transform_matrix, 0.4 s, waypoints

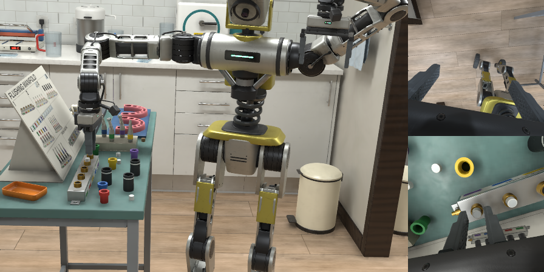R 402 -405 65, 0 0 -100, 98 21 0, 26. L 338 272 389, 0 0 -100, 0 -100 0, 110. Base. Camera 1832 334 626, -92 -24 -30, -27 96 5
right matrix: -0.206 0.979 0.000 0.402 0.979 0.206 0.000 -0.405 0.000 0.000 -1.000 0.065; gripper: 0.026
left matrix: 1.000 0.001 0.000 0.338 0.001 -1.000 0.000 0.272 0.000 0.000 -1.000 0.389; gripper: 0.110
base: 0.000 0.000 0.000

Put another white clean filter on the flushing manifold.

right matrix: 0.328 0.945 0.000 0.332 0.945 -0.328 -0.001 -0.385 -0.001 0.001 -1.000 0.072; gripper: 0.029
left matrix: 1.000 0.001 0.001 0.338 0.001 -1.000 0.000 0.272 0.001 0.000 -1.000 0.389
